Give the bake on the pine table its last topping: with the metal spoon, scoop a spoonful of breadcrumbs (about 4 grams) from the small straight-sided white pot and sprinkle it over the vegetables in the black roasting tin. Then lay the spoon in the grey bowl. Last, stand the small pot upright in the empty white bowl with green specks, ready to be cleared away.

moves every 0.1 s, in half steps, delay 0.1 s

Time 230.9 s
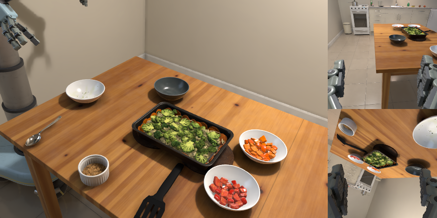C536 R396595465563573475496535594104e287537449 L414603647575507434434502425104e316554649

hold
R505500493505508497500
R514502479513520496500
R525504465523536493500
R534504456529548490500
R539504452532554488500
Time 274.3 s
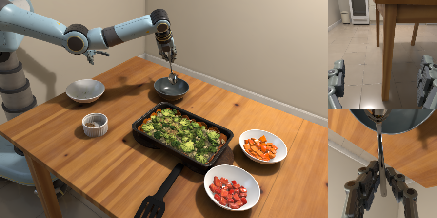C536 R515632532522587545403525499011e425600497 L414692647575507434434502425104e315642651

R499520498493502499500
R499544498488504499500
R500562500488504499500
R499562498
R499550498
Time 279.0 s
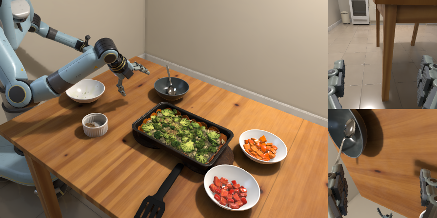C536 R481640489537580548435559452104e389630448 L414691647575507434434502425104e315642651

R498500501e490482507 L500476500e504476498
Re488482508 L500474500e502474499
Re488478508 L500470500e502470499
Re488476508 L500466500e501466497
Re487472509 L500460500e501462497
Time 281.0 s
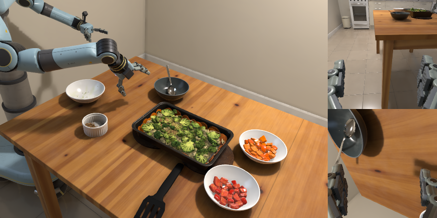C536 R480640489537580548435559452104e380601458 L414654647575507434434502425104e316605649

R500496500 L500486500e500488500
Le500494500
hold
hold
R496498497499500498500
R485500483489498496500
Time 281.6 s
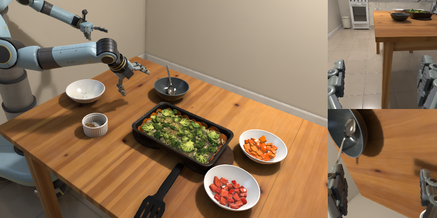C536 R480640489537580548435559452104e380599458 L414652647575507434434502425104e316602649

R469502464479496493500
R451504442466494490500
R438506428456492488500
R428506418450488489500
R423508413449486492500
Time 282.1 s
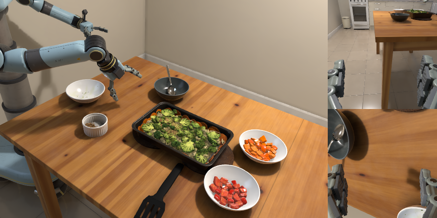C536 R472641478541586531441551438104e369601451 L414652647575507434434502425104e316602649

R422510411449486496500
R422510411450484503500
R426510414453480510500
R430510418459478516500
R442510433469480518500
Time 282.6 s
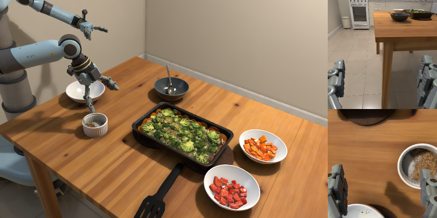C536 R453643457540592499452520414104e353597437 L414652647575507434434502425104e316602649

R457506450477484516500
R477504471
R492500488496496504500
hold
hold
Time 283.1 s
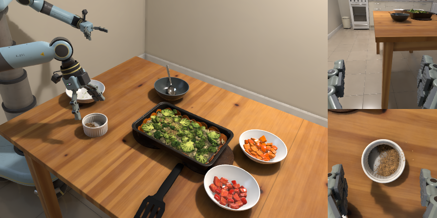C536 R443645446532594487462501408104e349592430 L414652647575507434434502425104e316602649

hold
hold
R498500501
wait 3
R506516499
R513534496
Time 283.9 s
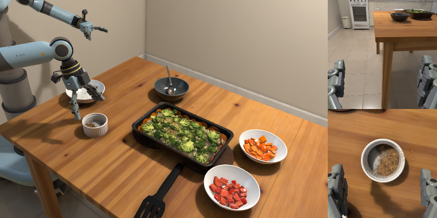C536 R443645446532594487462500408104e349592430 L414652647575507434434502425104e316602649

R519548493
R520548490
R516544492
R513534496
R505518497
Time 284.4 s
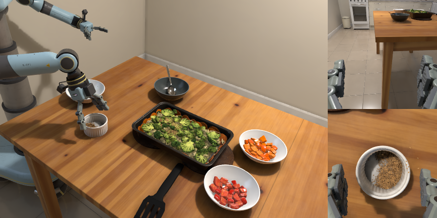C536 R447655445531594488462500408104e351597437 L414652647575507434434502425104e316602649

R502506499
hold
R500498500499500498477
hold
hold
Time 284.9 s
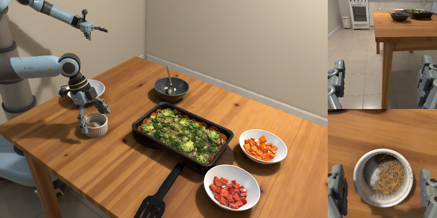C536 R448658444532594487462500408102e351598439 L414652647575507434434502425104e316602649

hold
hold
hold
R500500500500500500494
hold
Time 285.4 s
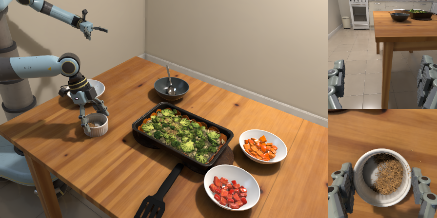C536 R448658444532594487462500408085e351598439 L414652647575507434434502425104e316602649

hold
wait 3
R498478501
R498456505
R490438525500496500500
R479436548500490500500
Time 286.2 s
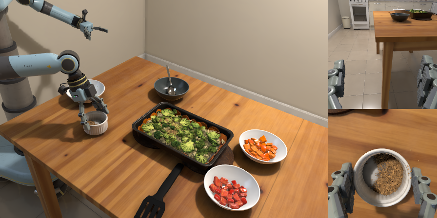C536 R448654445532594487462500408085e351597437 L414652647575507434434502425104e316602649

R469448573500484500500
R462462590501480502500
R460474600501476502500
R460478603500474500500
R458482604500474500500
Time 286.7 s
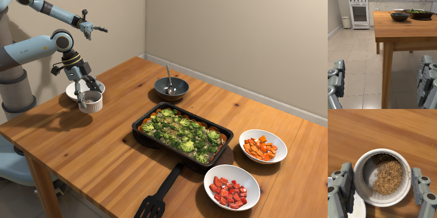C536 R441642463533594491475500403085e347601442 L414652647575507434434502425104e316602649

R458486604500472500500
R460490603503470501500
R463496597503470501500
R469502580501474502500
R477506561500478500500
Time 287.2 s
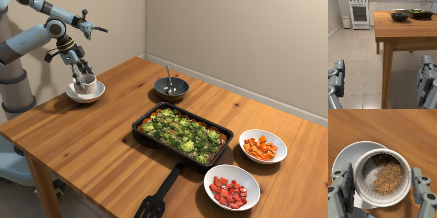C536 R431640488534594500500500400085e338612467 L414652647575507434434502425104e316602649

R487504533
hold
R498498501
hold
hold
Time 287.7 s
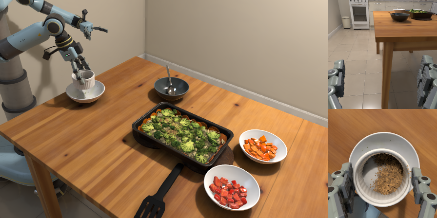C536 R428641497534594504510500400085e334614479 L414652647575507434434502425104e316602649

hold
R506516499
R511532499
R511546499
R506548499
